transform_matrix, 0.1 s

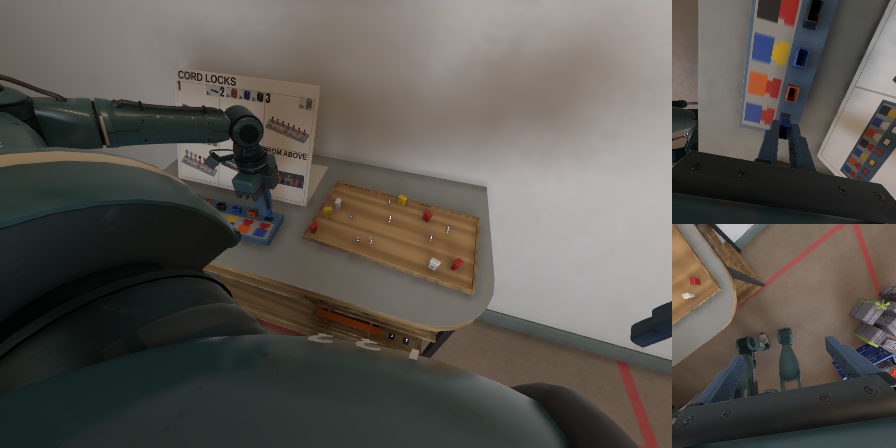R 343 -176 1032, 0 0 -100, 0 -100 0, 110. L 336 476 830, 0 -1 -100, 91 40 -1, 14. Base. Head 40 48. Camera 90 50 1281, 52 43 -74, 64 -77 0
right matrix: 1.000 0.000 0.000 0.343 0.000 -1.000 0.000 -0.176 0.000 0.000 -1.000 1.032; gripper: 0.110
left matrix: -0.404 0.915 -0.001 0.336 0.915 0.404 -0.009 0.476 -0.008 -0.005 -1.000 0.830; gripper: 0.014
base: 0.000 0.000 0.000
head: 0.690 0.837

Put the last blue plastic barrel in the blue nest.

left matrix: -0.404 0.915 -0.001 0.336 0.915 0.404 -0.009 0.476 -0.008 -0.004 -1.000 0.829; gripper: 0.000
